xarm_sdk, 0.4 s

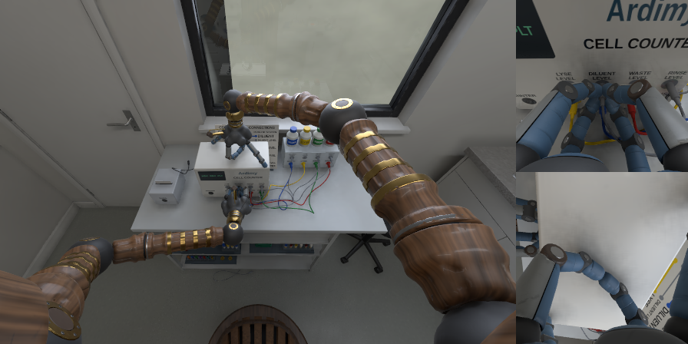R 796 97 1055, -1 2 -100, 85 -52 -2, 0, tips 0 -9 156, 144 -1 159, 0 8 155, -148 0 156. L 680 95 926, 93 0 -38, 27 -71 65, 6, tips 0 12 177, 11 0 177, 0 -13 179, -14 1 178. Base. Head 0 50. Camera 110 2 1756, 64 0 -77, 0 -100 0
right.set_servo_cartesian([795.6, 97.5, 1055.0, -178.8, -0.8, 58.7])
right.set_gripper_position(0)
right.move_thumb(0.0, -9.4, 155.9)
right.move_index(143.6, -0.6, 159.5)
right.move_middle(-0.3, 7.8, 155.5)
right.move_ring(-147.8, -0.3, 155.6)
left.set_servo_cartesian([680.3, 95.4, 925.7, 119.9, -41.1, 69.6])
left.set_gripper_position(24)
left.move_thumb(0.0, 12.1, 177.5)
left.move_index(11.2, -0.4, 177.2)
left.move_middle(-0.1, -13.0, 178.8)
left.move_ring(-14.1, 1.4, 177.6)
base.move(0.0, 0.0, 0.0)
head.move(0.1, 50.1)

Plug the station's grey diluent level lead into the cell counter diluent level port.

right.set_servo_cartesian([794.8, 95.8, 1041.0, -178.6, -1.3, 58.7])
right.set_gripper_position(24)
right.move_thumb(0.0, -13.5, 161.0)
right.move_index(137.0, -0.1, 164.5)
right.move_middle(-0.4, 11.7, 160.0)
right.move_ring(-141.6, -0.2, 161.4)
left.set_servo_cartesian([676.5, 95.6, 925.2, 120.0, -41.1, 69.5])
left.set_gripper_position(0)
left.move_thumb(0.0, -8.7, 163.4)
left.move_index(-19.0, 0.0, 154.8)
left.move_middle(0.1, 20.8, 154.0)
left.move_ring(17.3, 0.3, 155.0)
base.move(0.4, 0.0, 0.0)
